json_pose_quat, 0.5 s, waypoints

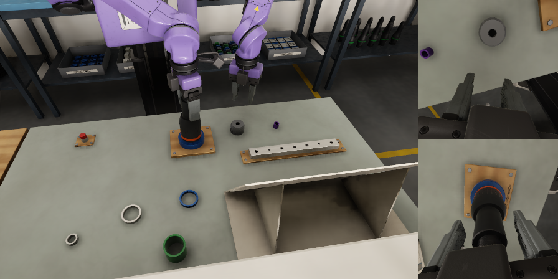R 483 62 147, 0 0 -100, -98 -19 0, 74. L 410 255 92, 0 0 -100, -57 -82 0, 42. Base. Camera 1044 -5 601, -67 15 -72, 23 97 -2
{"right": {"position": [0.483, 0.062, 0.147], "rotation": [0.000, 0.773, -0.634, -0.002], "gripper": 0.074}, "left": {"position": [0.410, 0.255, 0.092], "rotation": [0.001, -0.954, 0.300, 0.000], "gripper": 0.042}, "base": [0.000, 0.000, 0.000]}

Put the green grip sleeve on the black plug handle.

{"right": {"position": [0.488, 0.037, 0.168], "rotation": [0.000, 0.834, -0.552, 0.002]}, "left": {"position": [0.410, 0.254, 0.092]}}
